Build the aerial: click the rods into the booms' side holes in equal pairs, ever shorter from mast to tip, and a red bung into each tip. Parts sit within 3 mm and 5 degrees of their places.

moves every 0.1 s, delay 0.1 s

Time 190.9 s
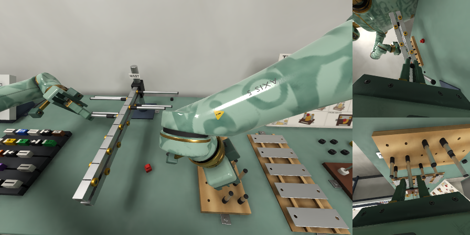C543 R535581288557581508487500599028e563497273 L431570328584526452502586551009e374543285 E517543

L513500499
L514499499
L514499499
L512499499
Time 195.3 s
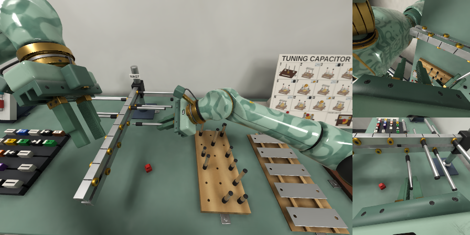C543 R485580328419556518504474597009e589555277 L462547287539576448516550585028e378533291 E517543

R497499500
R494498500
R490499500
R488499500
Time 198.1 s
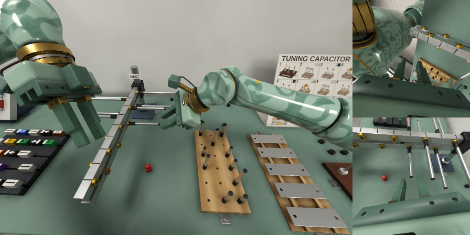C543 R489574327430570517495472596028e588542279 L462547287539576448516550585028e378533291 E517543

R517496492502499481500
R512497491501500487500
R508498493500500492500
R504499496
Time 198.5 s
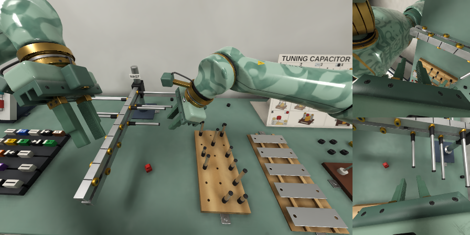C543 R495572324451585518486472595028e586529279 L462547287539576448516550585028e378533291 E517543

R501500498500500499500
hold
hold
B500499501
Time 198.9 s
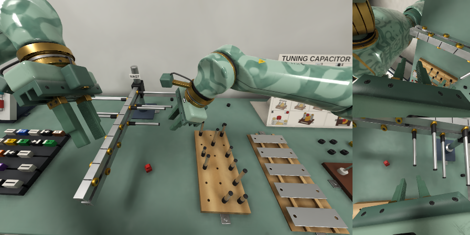C543 R496573324452586517485473595028e586527279 L462547287539576448516550585028e378533291 E517543

B497494508
B491484520
B485472534
B480463546
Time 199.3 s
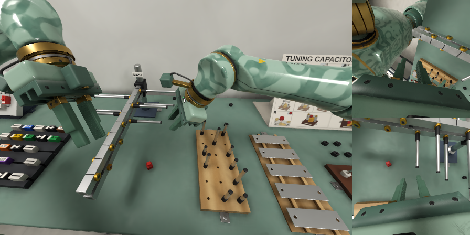C543 R496573323452586517485473595028e586527278 L462547287539576448516550585028e379532293 E517543

B477456553
B476454556
B477455556
B479459550
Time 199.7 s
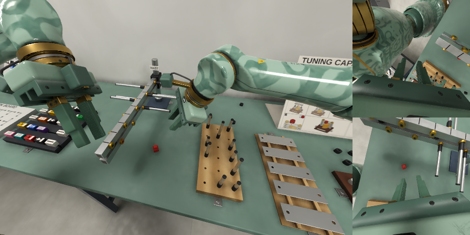C543 R496573324452586517485473595028e586527279 L462547287539576448516550585028e378533291 E517543

B482466542
B487477529
B494488515
hold
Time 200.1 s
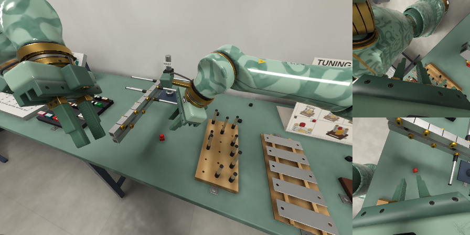C543 R496572324452586518485472595028e585527280 L462547287539576448516550585028e378533293 E517543

hold
hold
hold
hold
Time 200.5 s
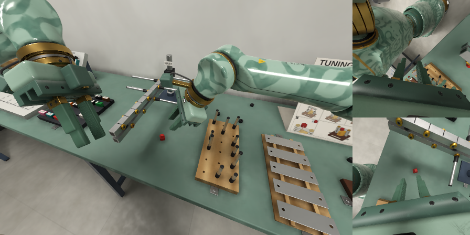C543 R496573323452586517485473595028e586527279 L462547287539576448516550585028e378533291 E517543

hold
R506495498 L504500503
R515490496500501499500 L510499508502502501500
R532485492500502496500 L519500516506507502500
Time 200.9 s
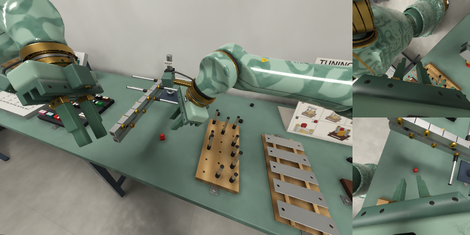C543 R497572323452586517485473595028e587527279 L462547288539576448516550585028e379533292 E517543

R546482488499503493500 L526502521510512503500
R554482485499503491500 L527503522512514504500
R555484482499503489500 L525503520513514504500
R555487481498503489500 L523504518513515504500
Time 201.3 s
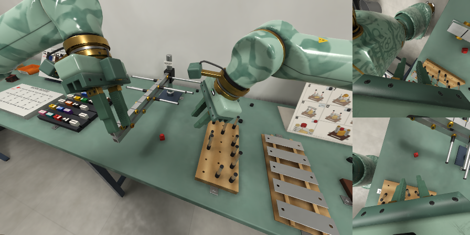C543 R514565319460590519487474596028e597520271 L472547296528584453527541587028e392529304 E517543

R556489480498502489500 L523504518513515504500
R558492479498502489500 L524504519513515503500
R557493478498501489500 L525504519513515503500
R556495477498501489500 L525505518513515504500
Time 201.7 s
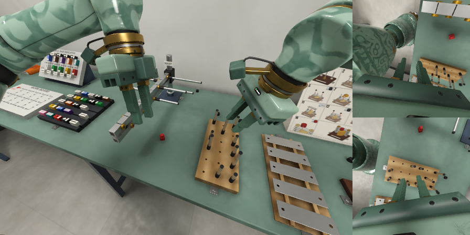C543 R540560310477596518486478597028e609513258 L483549305512593466547525585028e407522313 E517543

R556496477499501488500 L525506518513515504500
R557497476499500488500 L526506518514515503500
R556499476498499488500 L526505518514515503500
R556500476498499488500 L526505518513515503500
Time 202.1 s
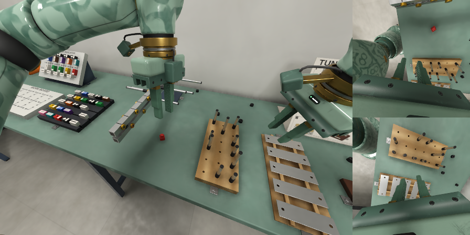C543 R561559301491598517484481597028e619510243 L493552312502598480561514578028e422515316 E517543

R554501476499499489500 L527506518513514503500
R543502480499499492500 L527507517513515503500
R530502485e507502477 L528507516514515503500
R515501493 L528507517513515503500
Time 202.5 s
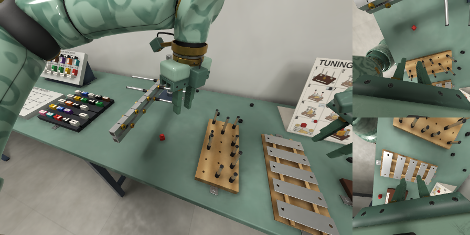C543 R583560291504599516480485597028e626511228 L506555320494600502578504562028e435510317 E517543

R505500497 L529507517513515503500
L529508516513515503500
R500500500500500499500 L529509515514515503500
L530509514514514503500
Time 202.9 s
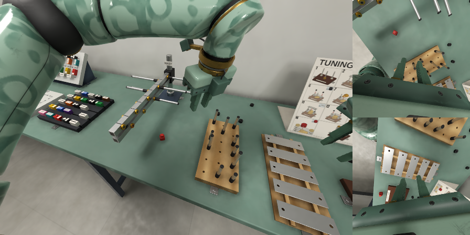C543 R586560290505599515480486597028e627511224 L518558327491597522590498543028e449507315 E517543

L530509514513514503500
R500499499 L530510514513515503500
L530511513513515502500
L531512512513515502500
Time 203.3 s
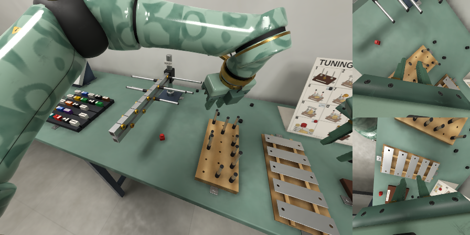C543 R586560290506599515480486597028e627511224 L531562333493590542597497523028e462507312 E517543

L531514511513515503500
L531518510511513502500
L529522508509510501500
L518521505505506501500
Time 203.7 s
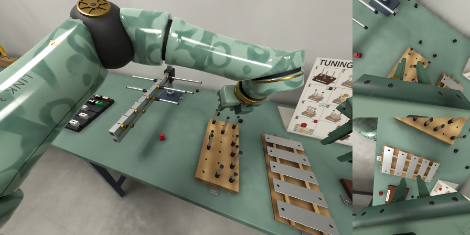C543 R586560290506599515480486597028e627511224 L543568338498583556600499505028e472510310 E517543

L507516501
L501509500
L499503500500500499500
hold
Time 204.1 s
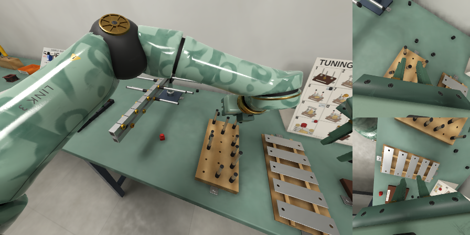C543 R586560290506599515480486597028e627511224 L548575339500580560600500499028e477515309 E517543

hold
L500506499
L500512499
L500515499
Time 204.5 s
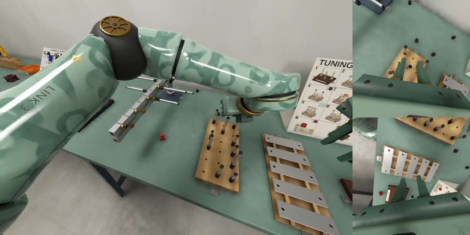C543 R586560290506599515480486597028e627511224 L548577339501580560600499500028e477516309 E517543

L500515499
L500515498
L500514498
L500508499
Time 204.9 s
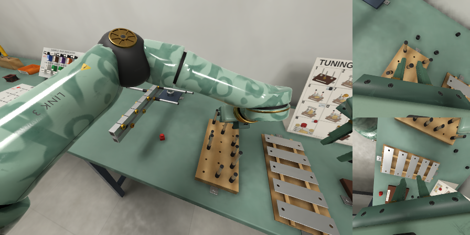C543 R586560290506599515480486597028e627511224 L548583339501580560600499500028e478519310 E517543

L500502500
hold
hold
L499500499500500500472
hold
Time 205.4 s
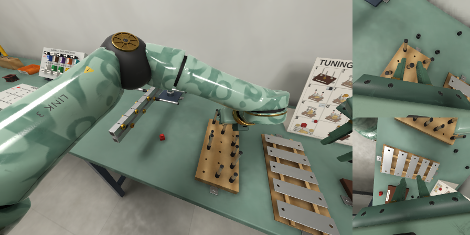C543 R586560290506599515480486597028e627511224 L548585339501580560600499500028e478521310 E517543

hold
L500499500
L500496500
L500492499
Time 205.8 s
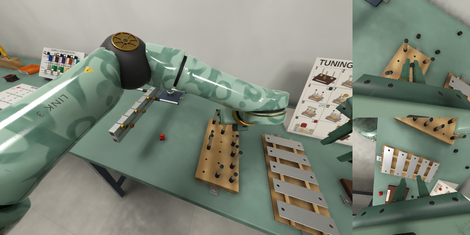C543 R586560290506599515480486597028e627511224 L548585339501580560600499500009e478521310 E517543

L495486499
L487480499499500499500
R494501502500501498500 L473477501496498497500e468487511
R485504506499501495500 L460478503491496493500
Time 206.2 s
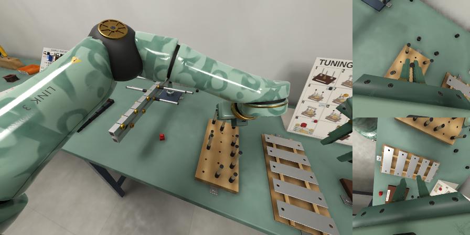C543 R586560290506599515480486597028e627511224 L545580339502580560600499499009e475517311 E517543

R475508511497501491500 L452480506487494490500
R467512514496502485500 L450481508486493489500
R462515515497502482500 L450482508486493488500
R459517514498501481500 L451484508486492488500
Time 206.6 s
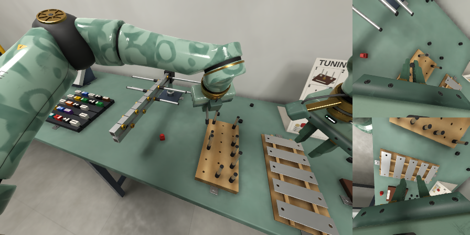C543 R577564295519597511481492598028e619505239 L527571341509588547599486508009e451514318 E517543

R457519512499501481500 L451485508486492488500
R456523510501502480500 L452486509486492487500
R459526508502501483500 L452486510487492487500
R466529504502500488500 L453487510488492487500
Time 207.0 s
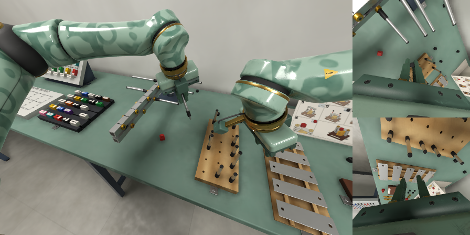C543 R557574301549586509483500599028e594500264 L505564345524593529592469524009e424518318 E517543

R476528500502500493500 L455488510488492487500
R486524498 L456489511488492487500
R494515498 L457491511488492486500
R498507499 L457492511489492486500
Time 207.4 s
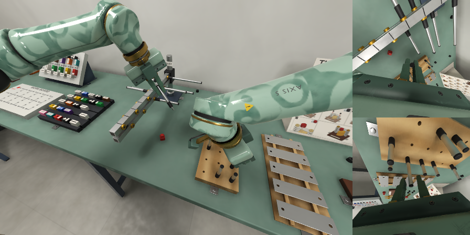C543 R548584301557581510483500599028e578506275 L488560350537591517583459539009e403525311 E517543

L458493512489492486500
R500499499500500500500 L459494512489493486500
L460497513489493485500
L461499514490492485500
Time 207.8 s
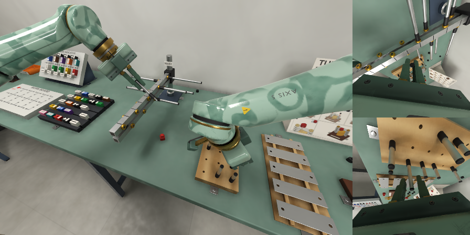C543 R548586301557582510483500599028e577507276 L467557356557582506566450556009e389531303 E517543

L463504515490492486500
R500500500 L464508516490492485500
L469516515491493485500
L476525513491493485500
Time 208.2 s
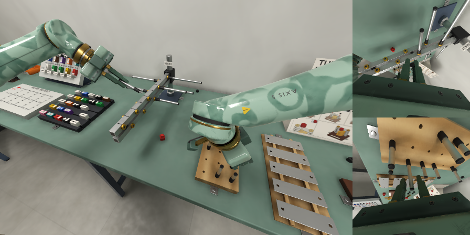C543 R548586301557582510483500599028e577507276 L452559362573568502547447571009e383536297 E517543

L486535509491494486500
L496541504493495488500
L502537501496496492500
R500499499 L503524499498498496500
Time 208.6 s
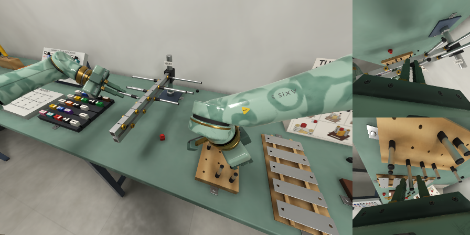C543 R548586301557582510483500599028e577507276 L447574366585553501531449580009e382543295 E517543

L502511498
hold
hold
hold
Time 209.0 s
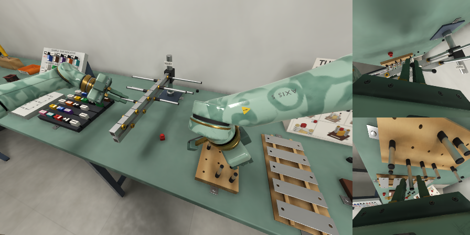C543 R548586301557582510483500599028e577507276 L448579366586552502529449581009e381546295 E517543

L503500499
L506500498
L510500496
L512499495
L513499495
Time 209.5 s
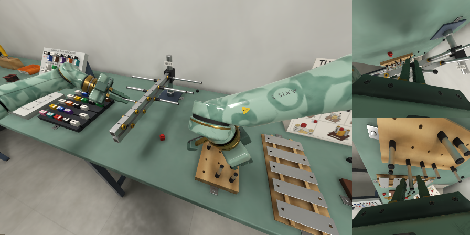C543 R548586301557582510483500599028e577507276 L450579365586552501530449581009e382546295 E517543

L515499494
L513499494
L514499494
L515499494
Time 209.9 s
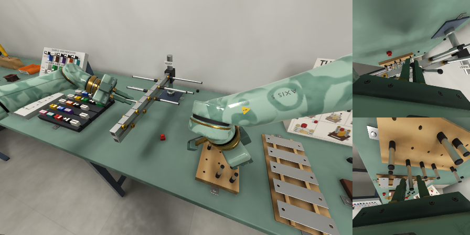C543 R548586301557581510483500599028e578507276 L454579364585552503529448581009e382546294 E517543

L512500495
L505500497
L498500499
L498500500
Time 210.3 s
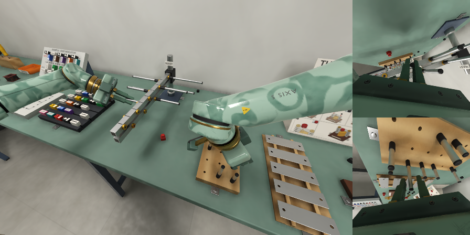C543 R548586301557581510483500599028e578507276 L454579363585552503529448581009e382546294 E517543

L499500500
hold
hold
R499499500
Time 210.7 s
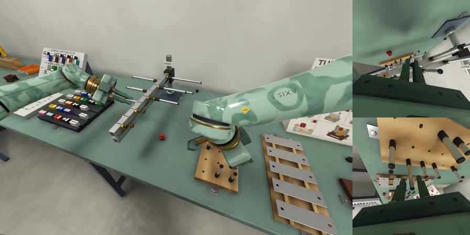C543 R548586301557582510483500599028e577507276 L453579364585552502529449581009e381546295 E517543

R498499500500500500472 L499500500499500500519
hold
L499499500500500499500
hold
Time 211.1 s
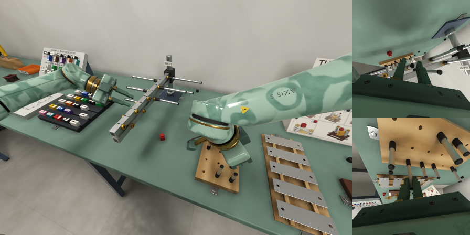C543 R547586301557582510483500599009e577507276 L453579364585552502529449581028e382546295 E517543

R500498500 L501498498
R500493500 L504491492
R499485500501500501500 L508483487501500502500
R497474500504500505500 L512476486504500508500
